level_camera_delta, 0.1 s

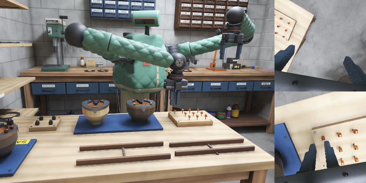R 198 291 968, 0 100 -1, 99 1 16, 20. L 498 58 1061, 0 100 0, 90 0 43, 110. Base. Camera 1198, 1 24 97, 100 -2 0

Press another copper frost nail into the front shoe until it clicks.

R508527505501500499500 L500500500500500500500 B500500500
